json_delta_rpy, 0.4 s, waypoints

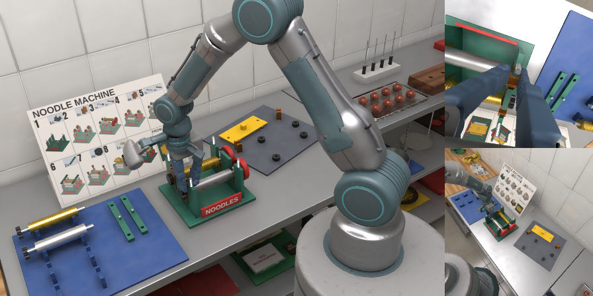R 510 127 107, -1 0 -100, 20 98 0, 16. Base. Camera -326 705 928, 62 -54 -57, -68 -73 -5

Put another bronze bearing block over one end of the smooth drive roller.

{"arm": {"position": {"x": 0.2, "y": 0.0, "z": 0.0}, "grip": 0.35}, "base": {"forward": -0.1, "left": -0.2, "turn_left": 0.0}}
